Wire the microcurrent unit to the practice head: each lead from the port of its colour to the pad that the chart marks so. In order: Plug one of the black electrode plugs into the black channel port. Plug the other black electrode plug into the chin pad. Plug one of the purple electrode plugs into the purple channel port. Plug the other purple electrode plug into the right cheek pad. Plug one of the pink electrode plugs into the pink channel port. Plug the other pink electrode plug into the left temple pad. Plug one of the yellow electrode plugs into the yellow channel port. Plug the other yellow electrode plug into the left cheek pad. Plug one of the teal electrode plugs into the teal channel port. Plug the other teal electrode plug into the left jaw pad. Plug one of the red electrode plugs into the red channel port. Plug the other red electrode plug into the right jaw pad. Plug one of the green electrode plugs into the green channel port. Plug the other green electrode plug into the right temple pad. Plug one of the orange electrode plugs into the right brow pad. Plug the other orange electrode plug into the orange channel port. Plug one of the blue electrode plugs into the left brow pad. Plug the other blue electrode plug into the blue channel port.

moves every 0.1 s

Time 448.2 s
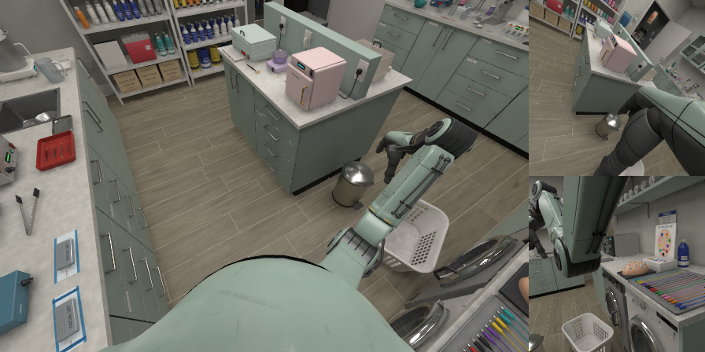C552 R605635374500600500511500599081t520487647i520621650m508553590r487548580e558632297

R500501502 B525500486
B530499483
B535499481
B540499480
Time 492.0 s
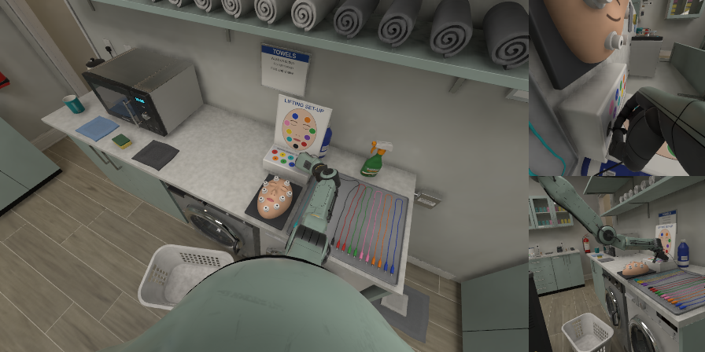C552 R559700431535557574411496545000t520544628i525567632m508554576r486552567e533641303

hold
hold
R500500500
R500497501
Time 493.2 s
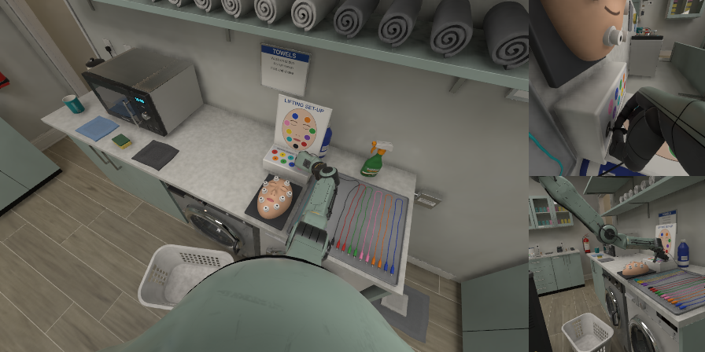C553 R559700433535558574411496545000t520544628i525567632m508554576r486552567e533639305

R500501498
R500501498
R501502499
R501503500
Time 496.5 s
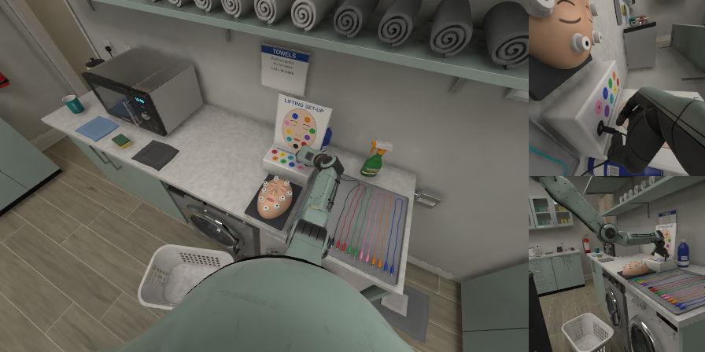C553 R560695432534573559417494555007t520538628i524575631m508553581r487550572e533637307

R501499502487507510500i500499500m500500507r500499506
R501498502487507510500t501501500m500500503r500500504
R500499502487508509500m500500503r500500503
R500500501488508509500m500500502
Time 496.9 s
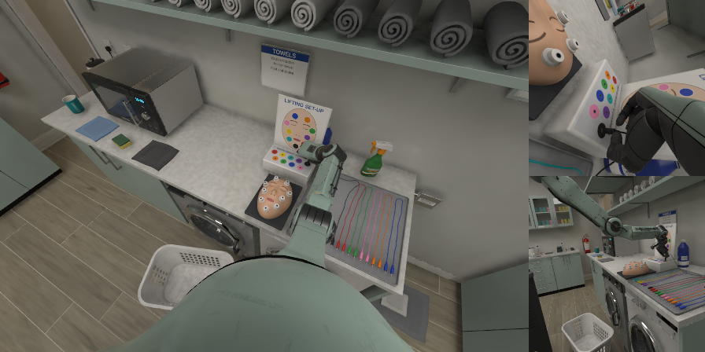C553 R559696432527588539425494566006t522539628i524574631m508553586r487548579e536629315

hold
R501499500498501502500m500499502
hold
hold
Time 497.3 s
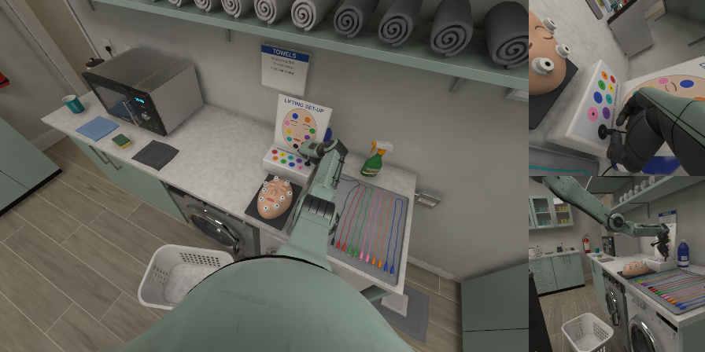C553 R560696432524592532428494569005t522539629i524574631m508553589r487548580e537625318

Rt500501500i500498500
Rt501504500i501494500
R500501500
Rt500504500i501494499
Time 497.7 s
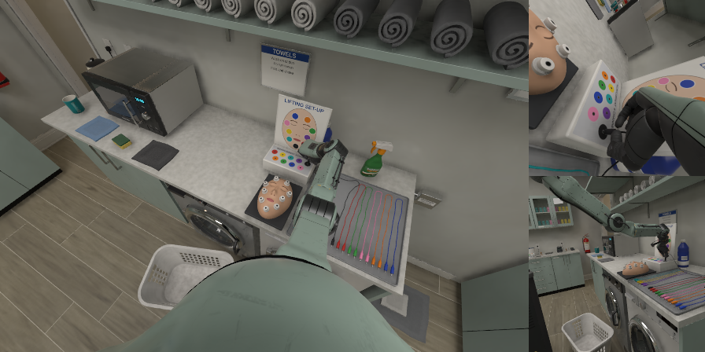C553 R560696432524591532428494569000t522542629i525569631m508552589r487548580e537625318

Rt500503500i501494499
Rt500503500
Rt500503500i500496500
Rt500503498i500497498
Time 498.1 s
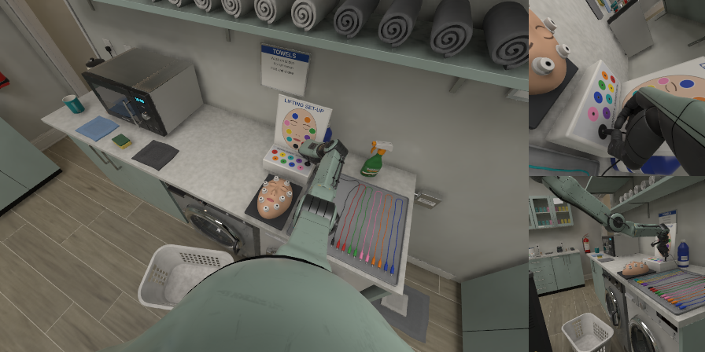C553 R560696432524591533428494569000t522544629i525565631m508552589r487548580e537625318

Rt501511494i502490494m500500497r500500497
Rt503518488i504483488m500500496r500500496
Rt503521487i504481487
R499501500t503522487i504480486m500500496r500500496
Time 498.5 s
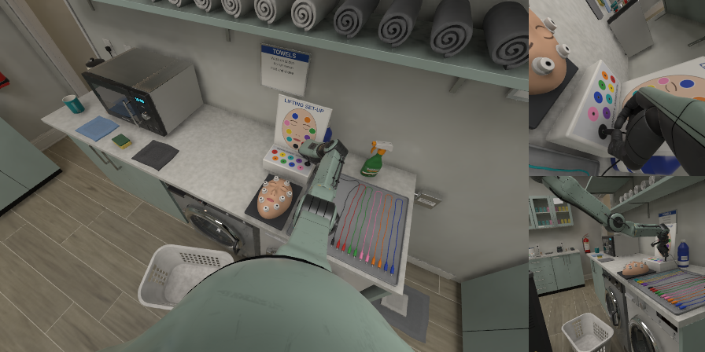C553 R560696432524591533428494569000t522544629i525565631m508552586r487548576e537625318

R499502500m500500496
Rm500500496r500500497
R500502500m500500496r500501497
hold
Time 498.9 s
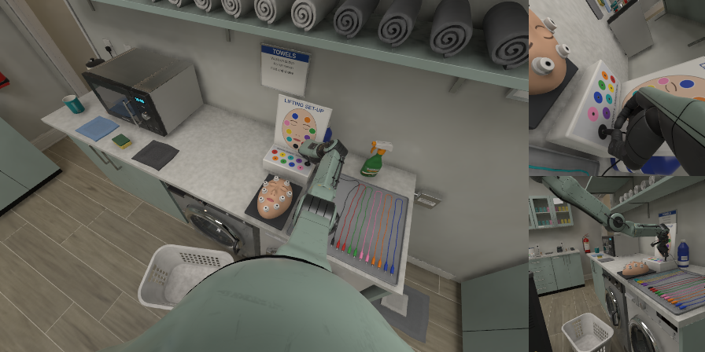C553 R560696432524591533428494569000t522544629i525565631m508553580r487549572e537625319

Rm500500496r500501497
hold
R499504500m500501497r500501497
R499505499
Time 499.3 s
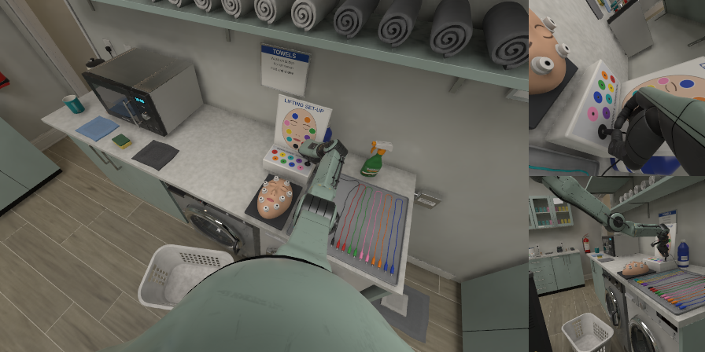C552 R560696432524591533428494569000t522544629i525565631m508553576r487550568e537625319

R499509499
R499512498r500502499
R498516497
R499516499i503483489
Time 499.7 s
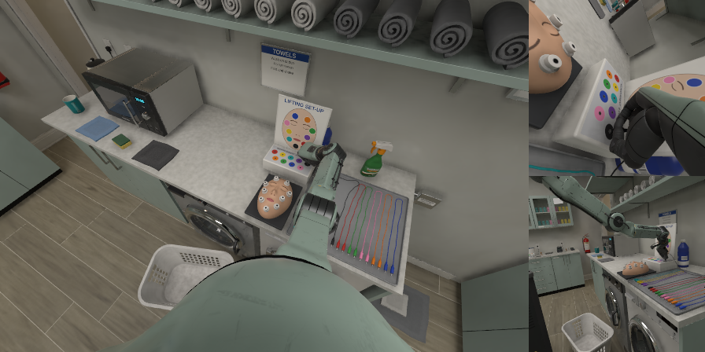C553 R559700431524592532428494569000t521548627i526561629m508554576r487552567e538625319

R500507501t504517490i503484490
R500505500t503514492i502487492
R500504500t503513494i502489494m500500501r500499502
Rt502510495i501491495m500500502r500499503
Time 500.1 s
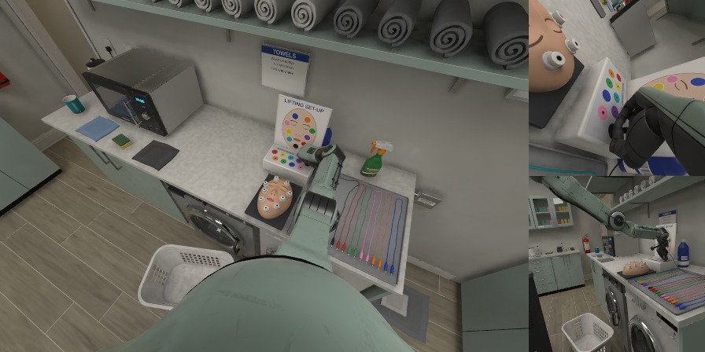C552 R559702431524591533428494569000t521548628i526561629m508554576r487552568e538624320

Rt502507497i501494497m500500504r500498503
Rt501504499i500496499m500499504r500499503
Rt502503499i499498499m500499504r500499504
Rt502503499i500498500m500499504
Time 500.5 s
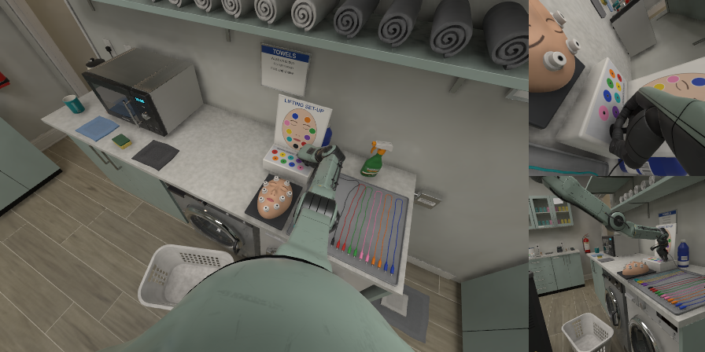C552 R559702431524591533428494569000t521547628i526560629m508552581r487550572e538624320

R501499502t501500499i499503500m500500504r500499504
Rt501495500i499510501m500500506r500499505
Rt500493500i498512501m500500506r500499506
R502498501500501500500i498512502
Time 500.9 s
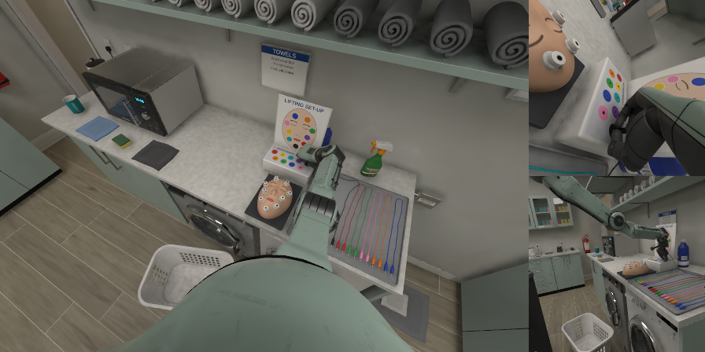C553 R559702431524591533428494569000t522541629i525569629m508552588r487549579e538624320

R502495502500503500500t500497500i498509502r500500503
R502494503500505500500i498506501
R501496502500507500500i500501500
R500498501500507500500i500498500m499500501r500500499
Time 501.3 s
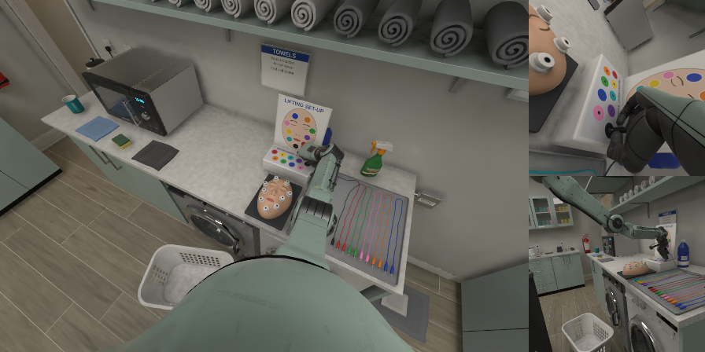C553 R560700432527591530434494575006t522540628i524576631m508552589r487549581e536627318

Rr500500499
Ri500498500
hold
hold
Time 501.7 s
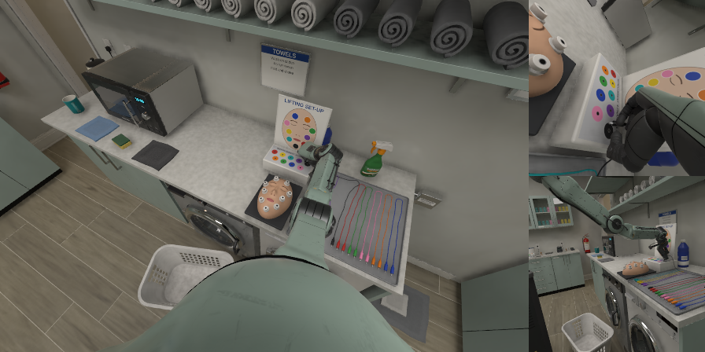C553 R560700432527591530436494576004t522540628i524574631m507552590r487549580e535628317

Rt500501500i500497500
Rt500504500i501495500
R500501500i501495500
R500501500t500504500i501495500
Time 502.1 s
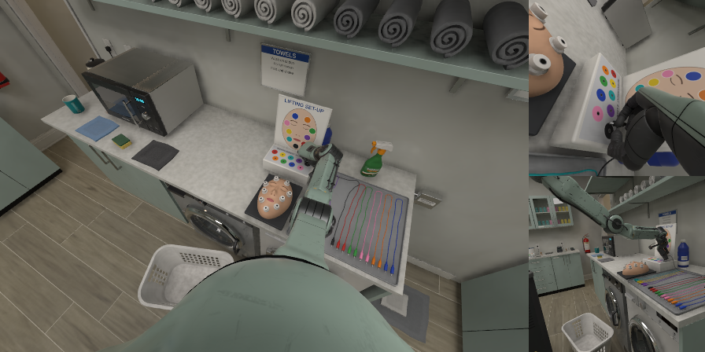C553 R560700432527591530436494576000t522543628i525569631m507552590r487549580e535627317

Rt500503500i500495500
Rt500503500i500495500
Rt500503500i500495499
Rt500504500
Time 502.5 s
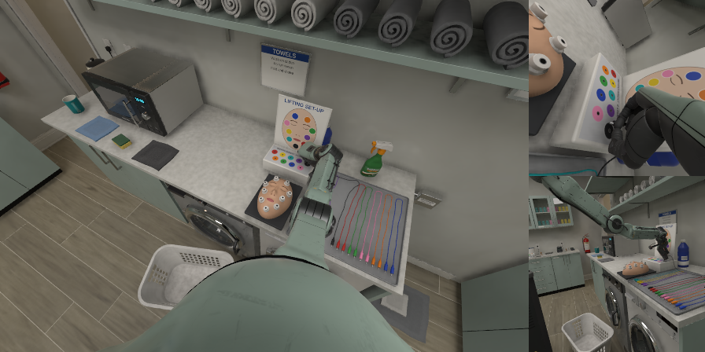C553 R560700432527591530435494576000t522546629i525564631m507552590r487549580e535627317

Rt500504500i500498500
R500501500t500501499i500498499
Rt501501499i501496499m501500497r500500498
R500501500i501496498m501500496r500500496
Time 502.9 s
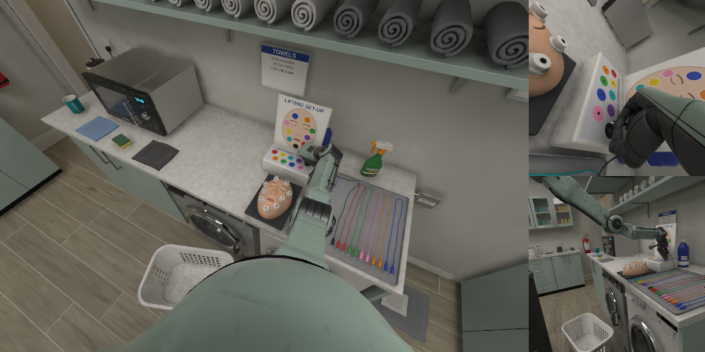C553 R560701432527591530435494576000t522547629i525563631m508552588r487549578e535627317

Rm500500496
Rt500502499m500500497r500500497
Rm500500497r500501497
R499496498i500499499r500501498
R498486496500500499500t500497500i499504500m500500501r500500501
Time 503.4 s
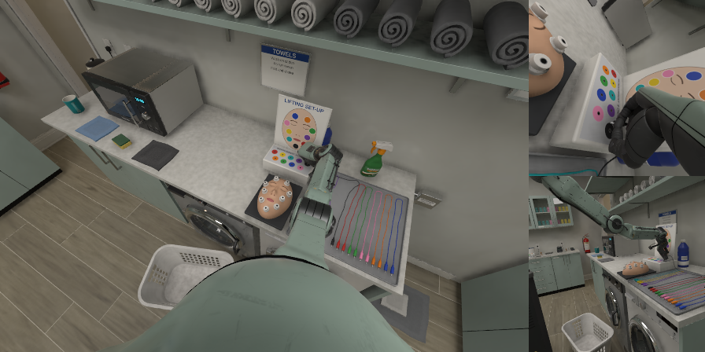C553 R559700431527591530435494576000t522547629i525562631m508552584r487550574e535628317

R496480495500498497500t500492501i499511500m500500503r500499505
R496480498500494493500t500489502i498513500r500499506
R497484503501490489500t500492500m500500503
R498487508501489488500m500500503
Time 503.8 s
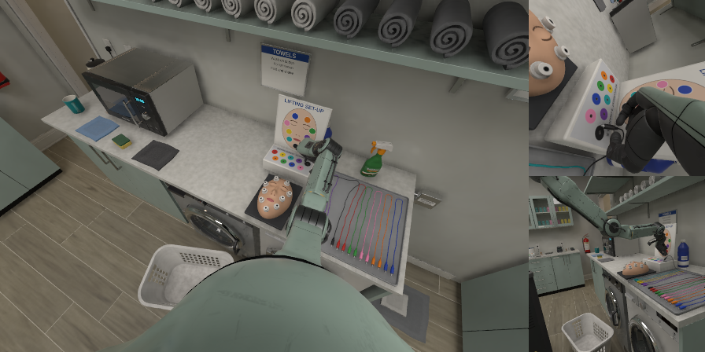C552 R558692431534588534429501570007t522538630i524575631m508552587r487548580e533632314

R499489510500489488500i500501500
R499489511501489487500
R499489512501489488500
R499491512501489488500
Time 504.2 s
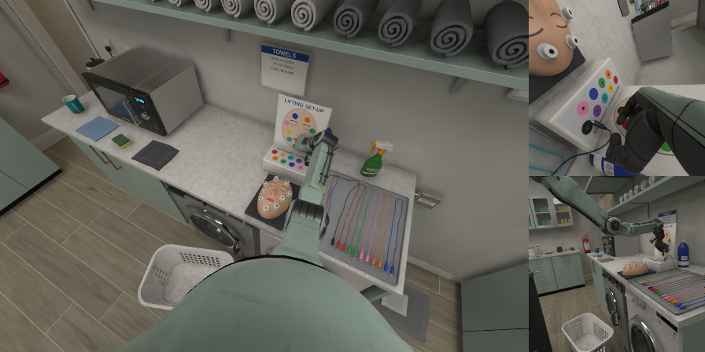C553 R558687436543580541419515557009t522537629i524576631m508552589r487548580e531628318

R499494512501490488500
R499504510500491490500
R500508508501493493500
R500506504501497496500
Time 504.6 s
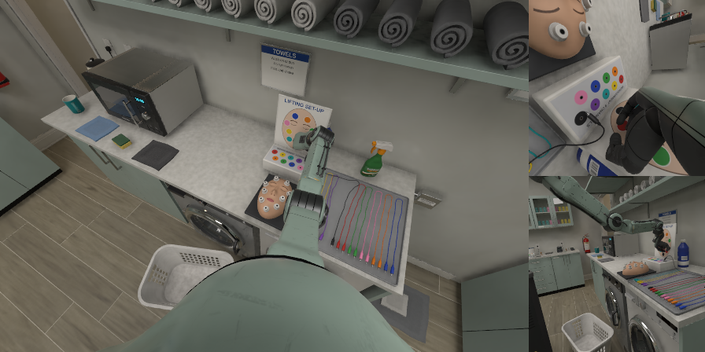C553 R558687441549572549415527546009t522537629i524576631m508552589r487548580e531624322

R500502501500499499500
hold
hold
hold
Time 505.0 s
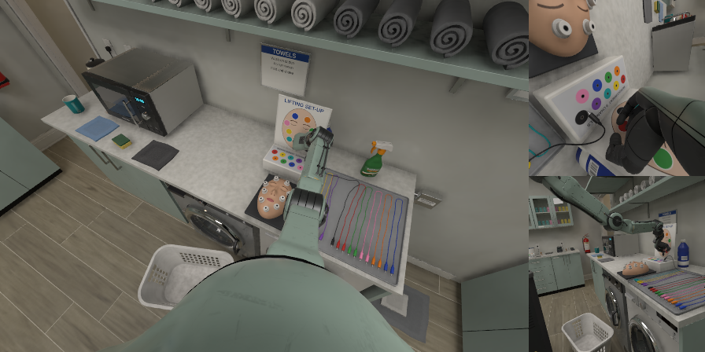C553 R558687442549572549415527545009t522537629i524576631m508552589r487548580e531624323

R500511497500500501500
R500521495500499502500
R500524494500499502500
R500520496500499502500
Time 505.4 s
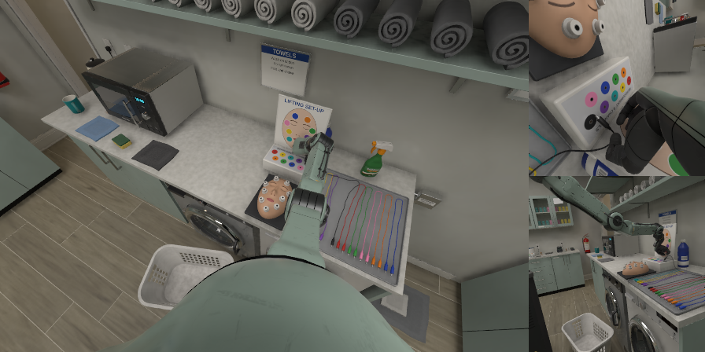C553 R558695440547573549414526544009t522537629i524576631m508552589r487548580e532623322

R499516497
R499512499e502491504
R499509499e502491505
R499505500e501494503
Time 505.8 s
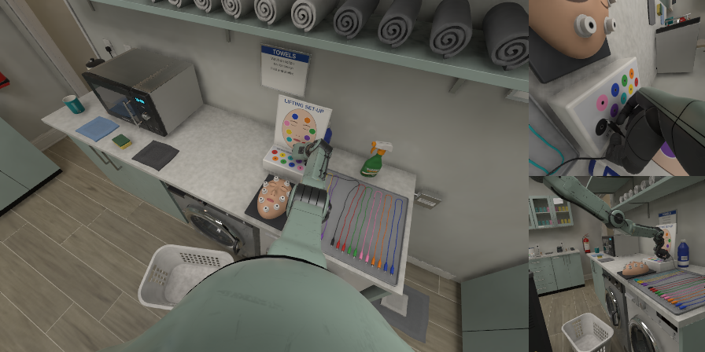C553 R558701439546573550414525544009t522537629i524576631m508552589r487548580e533620324

R500503500
hold
hold
hold
Rt500503500i500496500
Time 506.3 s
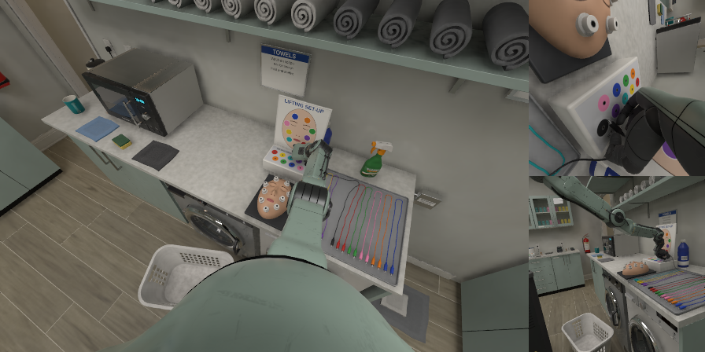C553 R558702439546574550413525544009t522537629i524576631m508552589r487548580e533619325

Rt500505500i501495500
Ri501495500
Ri501495500
Rt500502500i500495500
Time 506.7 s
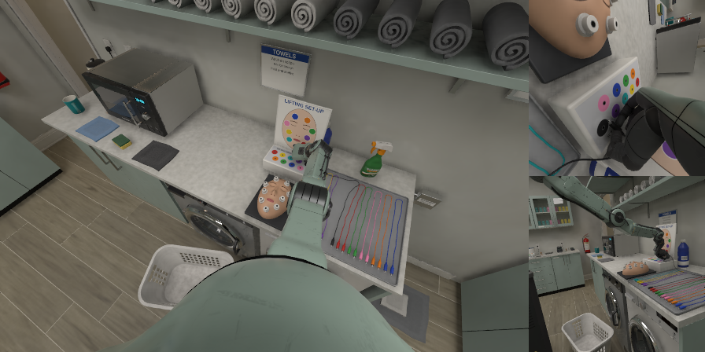C553 R558702439546574550413525544001t522541629i525570631m508552589r487548580e533619325

Rt500502500i500495500
Rt500500499i500499499r500500499
Rt501502497i501497497m500500497r500500497
Rt501503497m500500496r500500496
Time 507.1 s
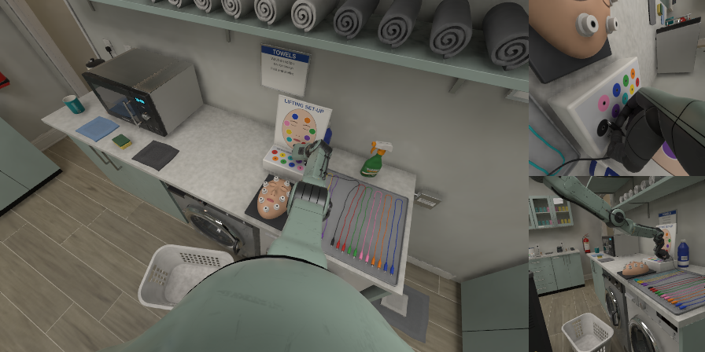C553 R558702439546574550413525544000t523541628i525568630m508552587r487549578e533619325

Rt501505498i501496498
R500498500t500504499m500500496r500500497
R499495499m500500496r500500497
R499492498m500500496r500500497
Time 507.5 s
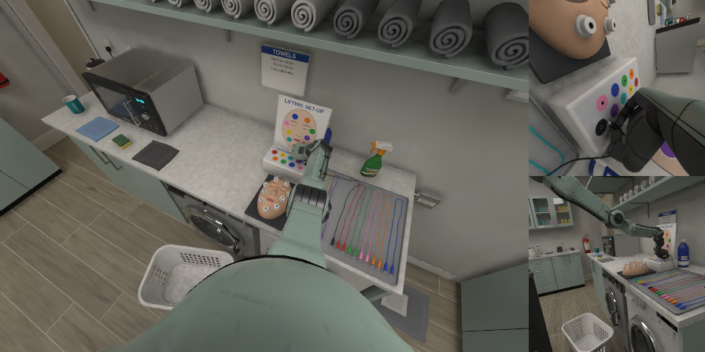C553 R558701439546574550413525543000t522542628i525568630m508552582r487549574e533621324

R498490498m500500496r500500497
R498489497m500500496r500501497
R498490496
R499492497m500501497r500501497
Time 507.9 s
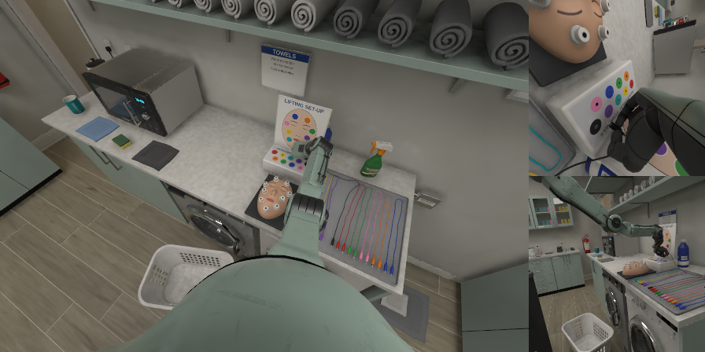C553 R557696437546574550413525543000t522542628i525568630m508552578r487549571e531626320

hold
hold
Ri500496499m500501499r500502498
hold
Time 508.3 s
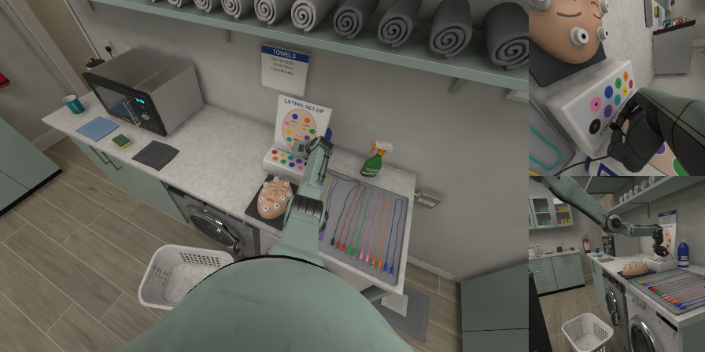C553 R557696437546574550413525544000t522542628i525568630m508554576r487551568e531627319

R501497500504500502500t501509496i501492496m500500502r500501501
R503491499511499505500t502516492i503485491r500499502
R507491498515498506500t503521489i504481488m500500501
R512494500517498506500r500500499
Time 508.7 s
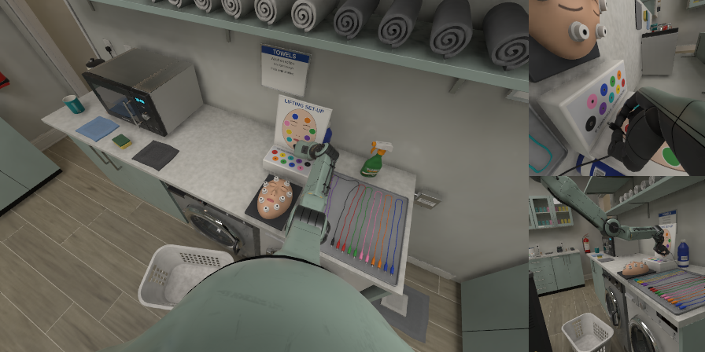C553 R559692438540567562411511545000t522543628i526567630m508554577r487551569e532632314

R512501501516499506500t504520489i503481488m500500499
R509512500514499506500m500500499
R505514500510499504500
R502508500t504520489
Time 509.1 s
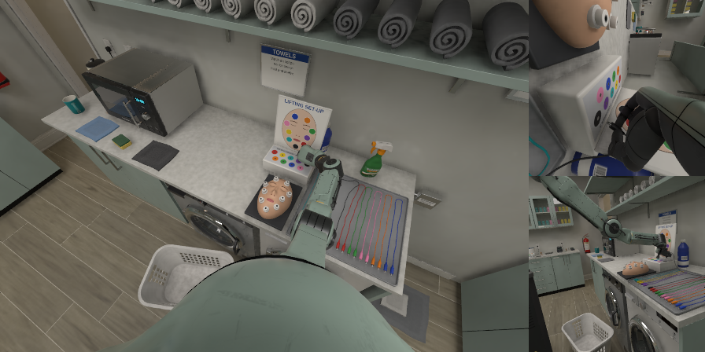C553 R562696438535558574411497545000t522543628i525567630m508554576r487551568e536633311

R501502500501500500500
hold
hold
hold
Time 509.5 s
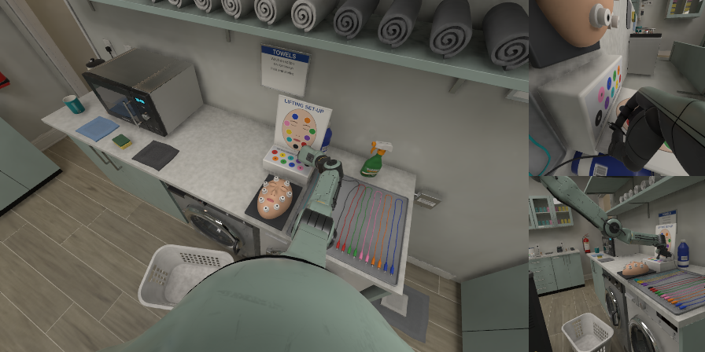C553 R562696438535558574411497545000t521543628i525567630m508554576r487551568e536633312

hold
R498507499
R496512499501501500500
R497510499
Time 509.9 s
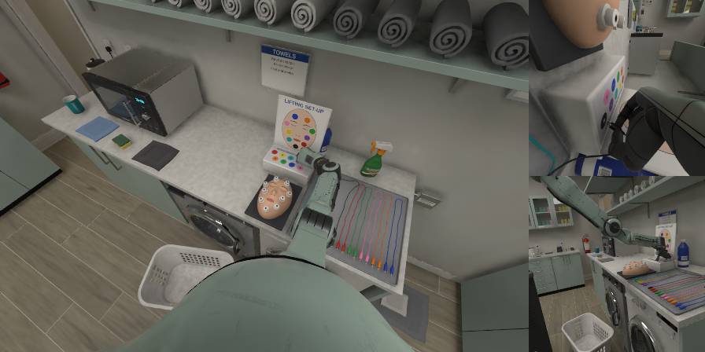C553 R561699438535557574411496545000t521543628i525567630m508554576r487551568e536632312

R499507500
R500504500
hold
hold
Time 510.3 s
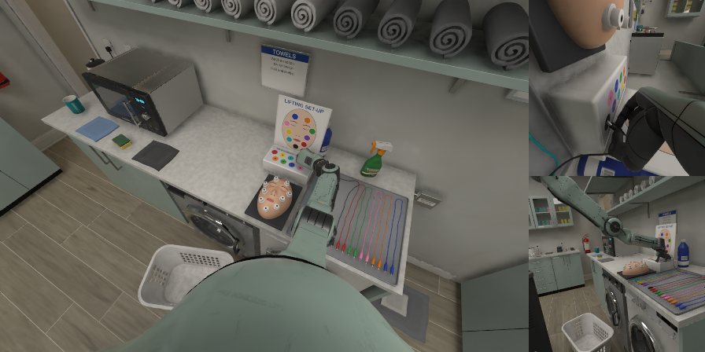C553 R561701438535557574411496545000t521543628i525567630m508554576r487551568e536631313

hold
R500501500
hold
hold
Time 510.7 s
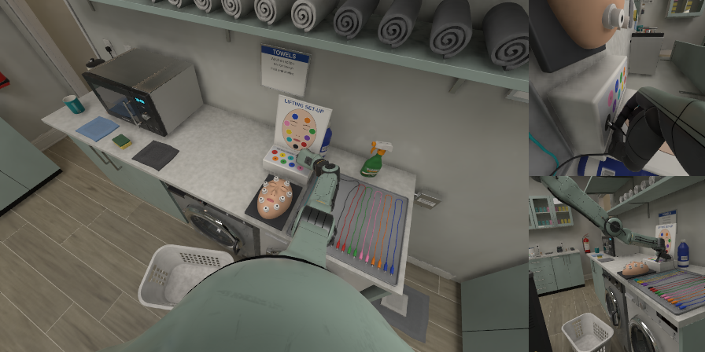C553 R561701438535557574411496545000t521543627i525567630m508554576r487551568e537631313

R500503500500499500500
R500505500
R500504498
R500504496
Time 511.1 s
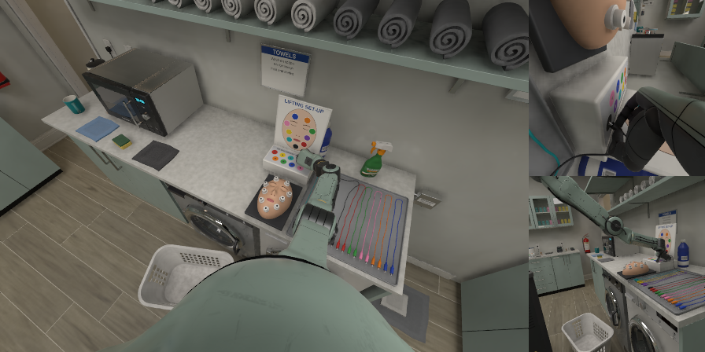C553 R561701438535557574411496545000t521544627i525567630m508554576r487551568e537630314

R500504495
R499505494
R498503491
R496502488
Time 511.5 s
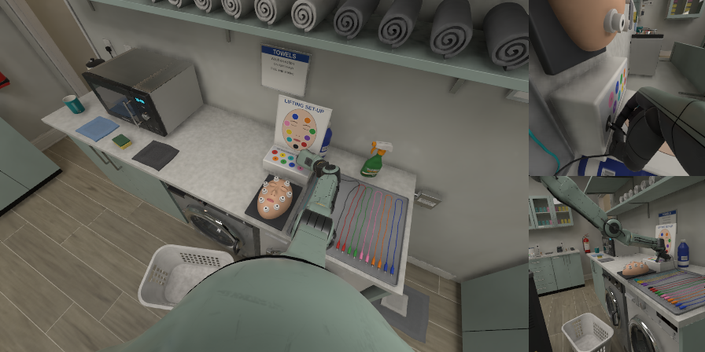C553 R561701436535557574411496545000t520544627i525567631m508554576r487551568e536633311

R495502487t506519489m500500499
R495502486
R496503486
R497503487499500500500
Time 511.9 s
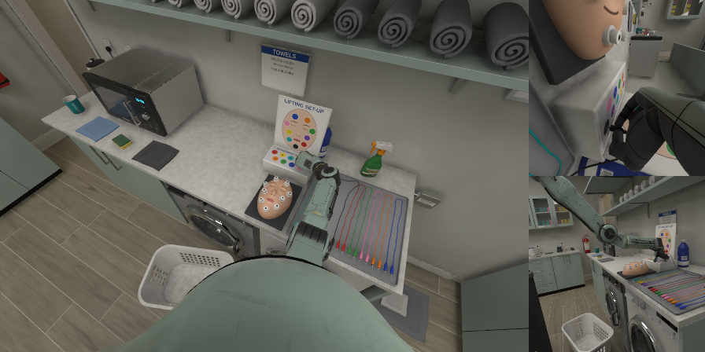C553 R559699433535557574411496545000t521544628i524567631m508554575r487551568e533639305

R498504494
R499505500
hold
hold
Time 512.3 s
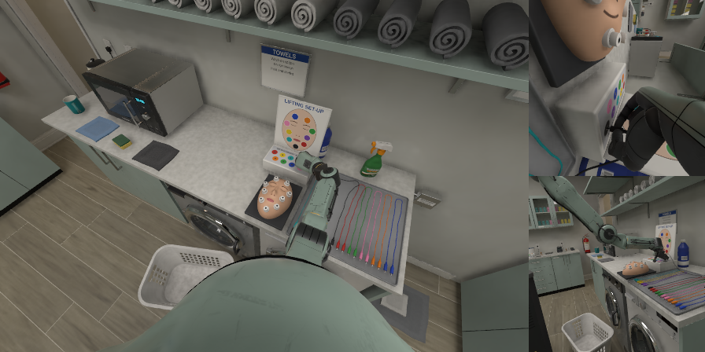C552 R559700433535557574411496545000t522544628i524568631m508554575r487551568e533640305

hold
hold
R500503501
R500503502
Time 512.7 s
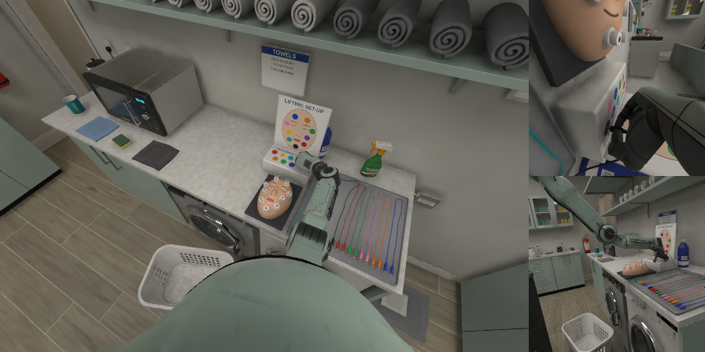C552 R559700433535557574411497545000t522544628i524567631m508554575r487551568e533639305

R498503500
R496503497
R498503495
R500503495t506520489i505480485
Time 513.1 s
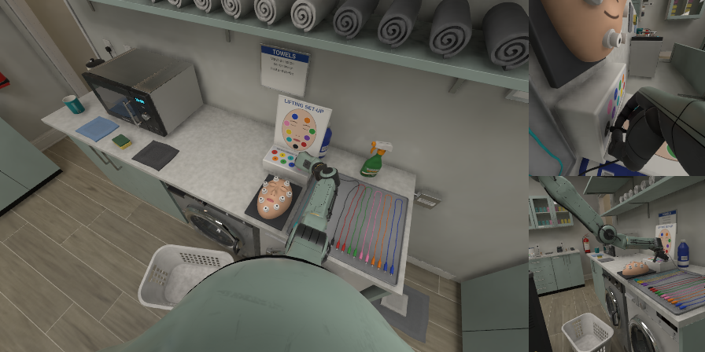C553 R559700432535557574411497545000t522544628i524568631m508554575r487551568e533640304

R503503497
R504503500
R502504502
R500504503
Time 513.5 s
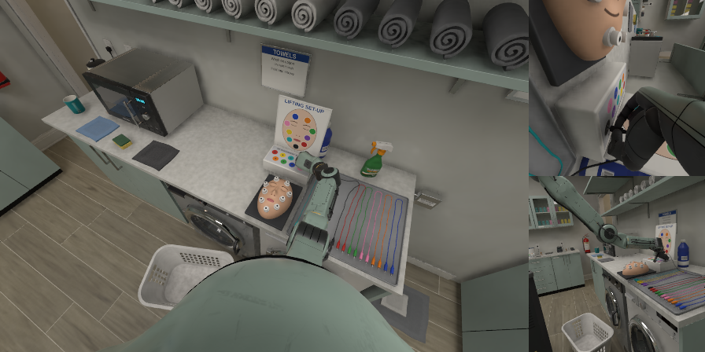C552 R560700433535557574411496545000t522544628i524567631m508554575r487551568e534639305

R499504500
R499504497
hold
hold
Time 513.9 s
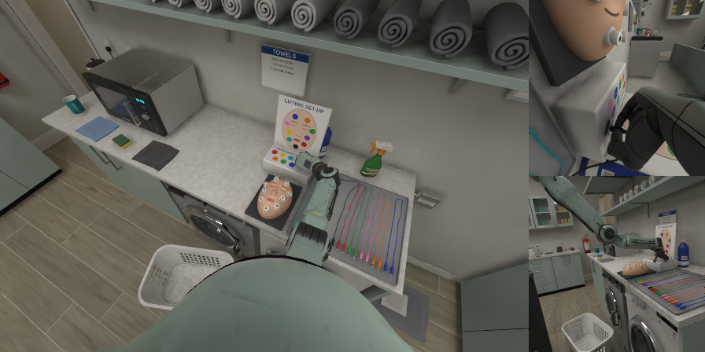C553 R559700433535557574411497545000t522544628i524567631m508554575r487551568e533639305

Ri505479485
Rt505521488i505478484
R499507498
R499510497
R499512497
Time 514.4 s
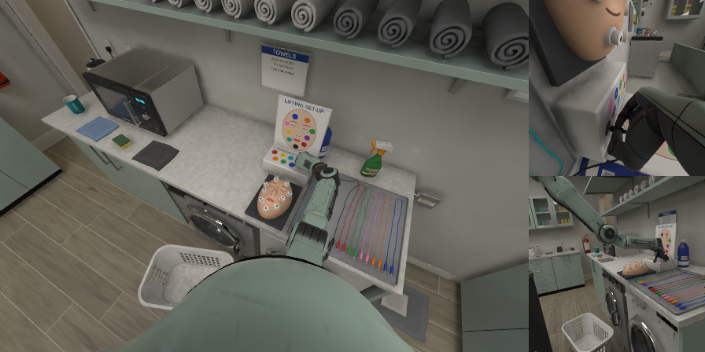C552 R559700433535557574411496545000t522544628i524567631m508554575r487551568e534639305

R499514497
R499516497
R498518496t504521487i505478485
hold
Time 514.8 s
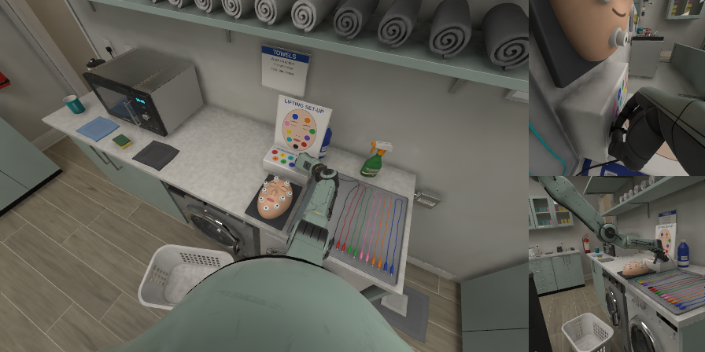C552 R559702433535557575411496545000t521544628i524568631m508554575r487551568e534638306

hold
hold
R499506497
R500501498
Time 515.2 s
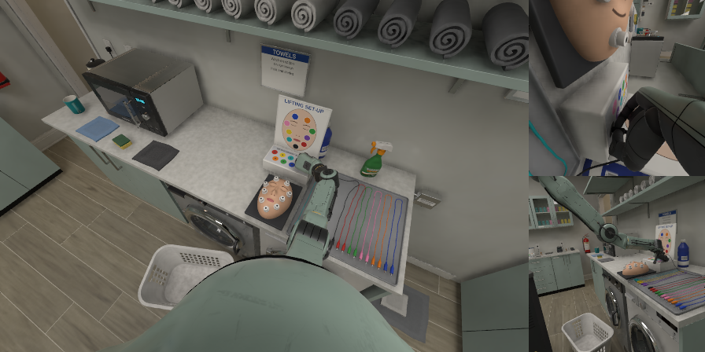C553 R559702433535557574411496545000t521544628i524568632m508554575r487551568e534638306

R500499498
R500497498
hold
hold
R500499498t503517491i504482489
